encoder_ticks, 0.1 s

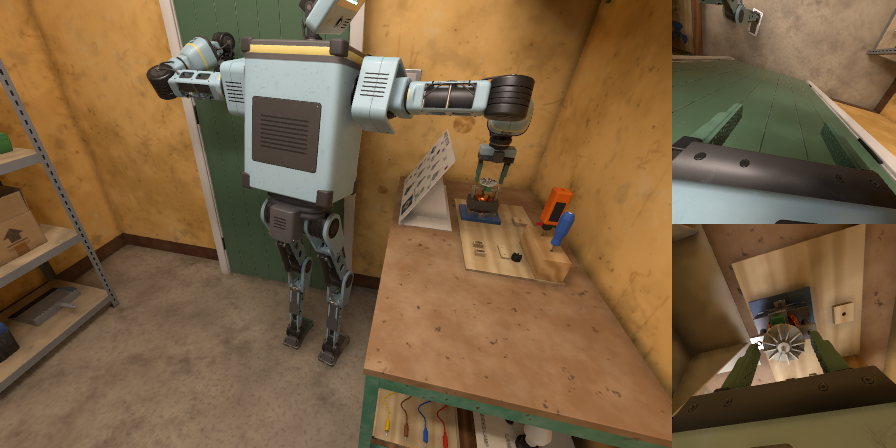R joints 71 105 -79 107 -88 70 -9, 263 -600 163, 0 0 -100, 19 -98 0, 70. L joints 106 113 -65 127 -74 113 -148, 191 515 368, 1 0 -100, -26 96 0, 110. Torso joints 500. Base. Camera -931 -560 602, 77 37 -52, 45 -90 1
2857,3243,1149,3263,1046,2840,1946,70,3253,3335,1303,3493,1209,3330,365,110,500,0,0,2048

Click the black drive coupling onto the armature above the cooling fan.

2860,3253,1163,3270,1053,2857,1937,70,3254,3336,1303,3493,1209,3329,364,110,500,0,0,2048
